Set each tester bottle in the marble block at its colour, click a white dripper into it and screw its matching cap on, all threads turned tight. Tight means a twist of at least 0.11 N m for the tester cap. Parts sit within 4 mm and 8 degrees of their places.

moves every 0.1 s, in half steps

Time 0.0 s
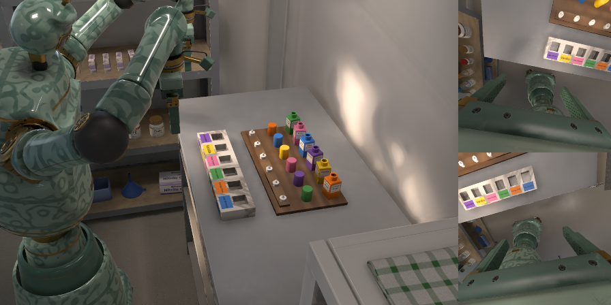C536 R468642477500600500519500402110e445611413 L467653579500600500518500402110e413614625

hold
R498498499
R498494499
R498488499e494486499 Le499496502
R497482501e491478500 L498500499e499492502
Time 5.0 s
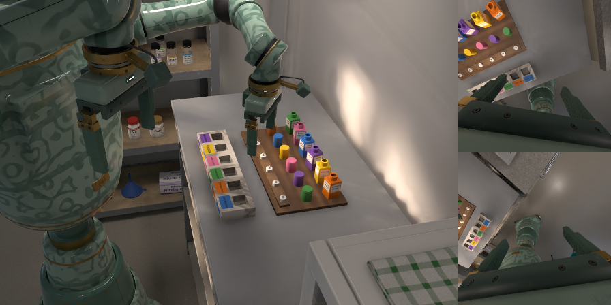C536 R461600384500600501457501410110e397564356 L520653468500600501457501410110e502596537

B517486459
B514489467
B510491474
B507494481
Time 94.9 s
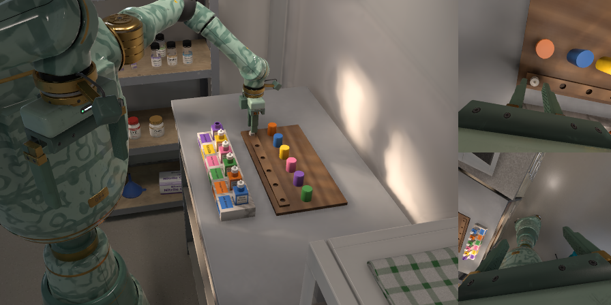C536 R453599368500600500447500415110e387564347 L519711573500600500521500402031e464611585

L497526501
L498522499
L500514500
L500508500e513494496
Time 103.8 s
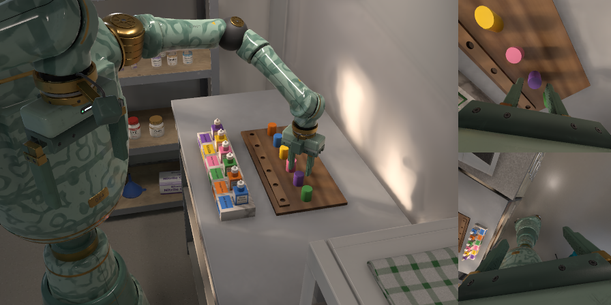C536 R453599368500600500447500415110e387564347 L551707511500600500582500443044e502619552

L497530501
L498536499
L500528500
L500518500
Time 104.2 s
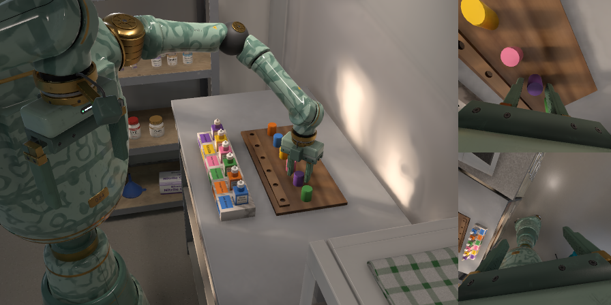C536 R453600368500600500447500415110e387564347 L551713511500600500582500443044e502622550

L500508500
hold
hold
L498500499500500500481
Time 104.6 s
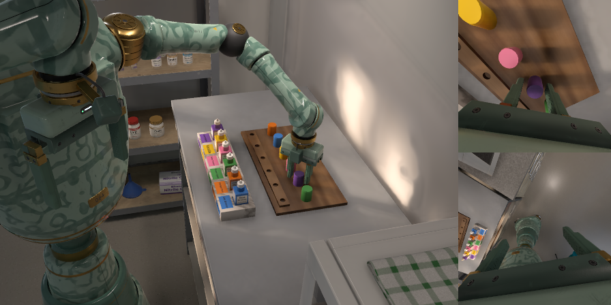C536 R453599368500600500447500415110e387564347 L551714511500600500582500443044e502623549

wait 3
L499500502500500500495
hold
hold
L492466507500494500500
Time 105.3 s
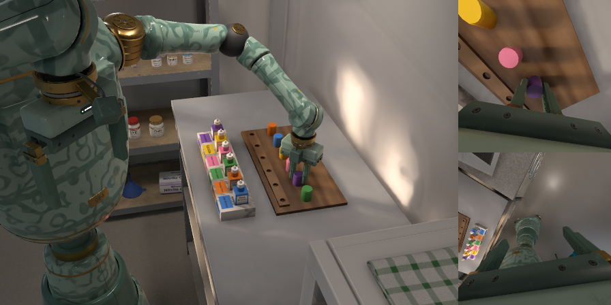C536 R453600368500600500447500415110e387564347 L551714511500600500582500443029e502623549

L482434518500486500500
L461422536500480500500
L441430553499474502500
L429440564499472502500
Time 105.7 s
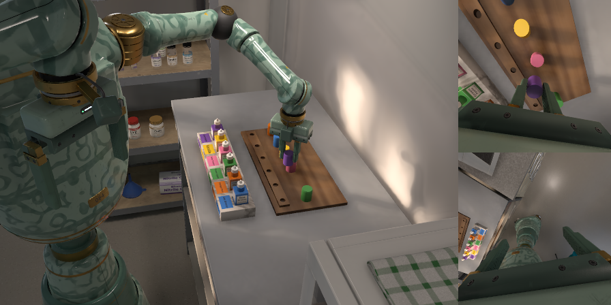C536 R453599368500600500447500415110e387564347 L542699519501600500590499457029e495615562

L421448570499470502500
L420456572499470502500
L417460574501470503500
L417466574501470503500
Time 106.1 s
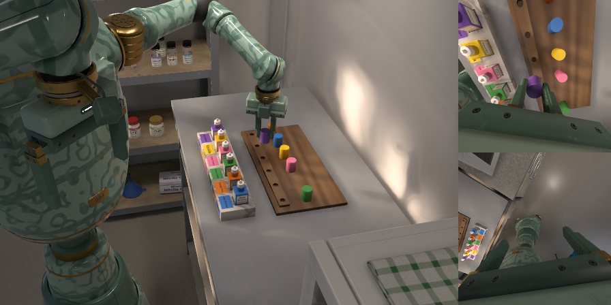C536 R453599368500600500447500415110e387564347 L525690534501600500597499477029e478609578

L417470574499470502500e400474554
L416474576499470502500e392476548
L416480576499472502500e390476538
L415486578502470501500e391474527
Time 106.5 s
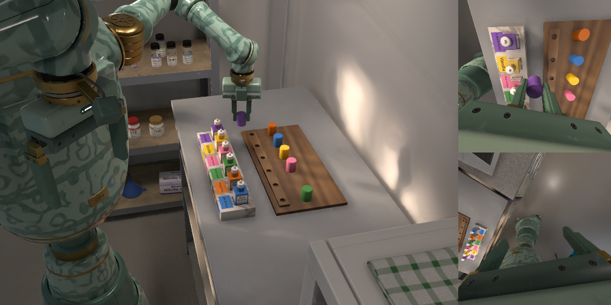C536 R453599368500600500447500415110e387564347 L507685550501600499600499498029e456603588

L416490576502472501500e389474519
L418506572499476502500e398480510
L429522564499484502500e415494503
L457536541502492501500
